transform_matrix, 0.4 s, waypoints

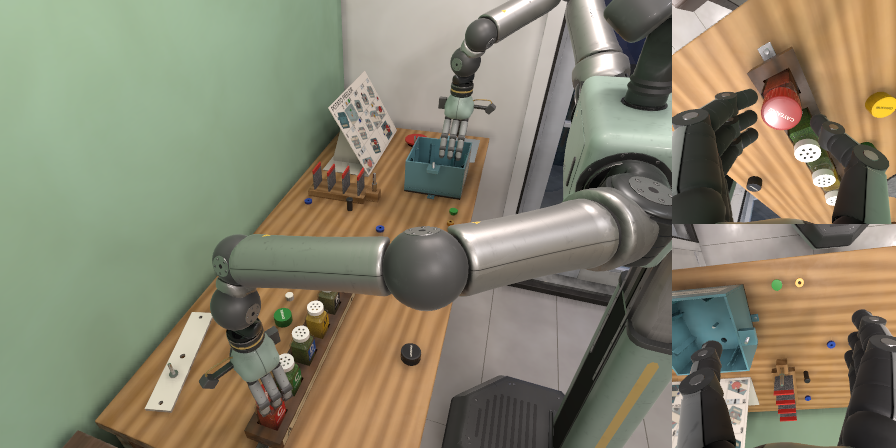R 400 -335 269, 1 0 -100, 0 100 0, 126, tips 0 -75 145, 23 74 147, 0 74 147, -23 74 147. L 600 495 132, -2 -3 -100, 86 -51 0, 54, tips 0 37 145, 23 -34 146, 0 -35 147, -23 -35 147. Base. Camera 265 858 859, 33 -73 -60, -93 -37 -5
right matrix: -1.000 0.000 0.007 0.400 0.000 1.000 -0.003 -0.335 -0.007 -0.003 -1.000 0.269; gripper: 0.126; thumb: 0.000 -0.075 0.145; index: 0.023 0.074 0.147; middle: 0.000 0.074 0.147; ring: -0.023 0.074 0.147
left matrix: 0.508 0.861 -0.019 0.600 0.860 -0.509 -0.033 0.495 -0.038 0.000 -0.999 0.132; gripper: 0.054; thumb: 0.000 0.037 0.145; index: 0.023 -0.034 0.146; middle: 0.000 -0.035 0.147; ring: -0.023 -0.035 0.147
base: 0.000 0.000 0.000

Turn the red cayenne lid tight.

right matrix: -1.000 0.000 0.008 0.400 0.000 1.000 -0.002 -0.335 -0.008 -0.002 -1.000 0.269
left matrix: -0.363 0.932 0.003 0.599 0.931 0.363 -0.022 0.496 -0.022 -0.005 -1.000 0.132; index: 0.023 -0.035 0.146; middle: 0.000 -0.035 0.146; ring: -0.023 -0.036 0.146
